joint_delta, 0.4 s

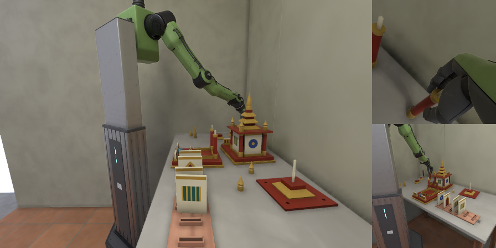R joints 25 21 42 -37 33, 566 -427 103, 0 0 -100, 80 -60 0, 25, tips 15 27 125, 24 67 125, 7 67 125, -10 40 66. Torso joints 933. Base. Camera -572 -852 354, 74 64 -19, 65 -76 -3

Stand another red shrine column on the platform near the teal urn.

R500500501500500475t501520495i499488498m499488498r500501498 B500500500
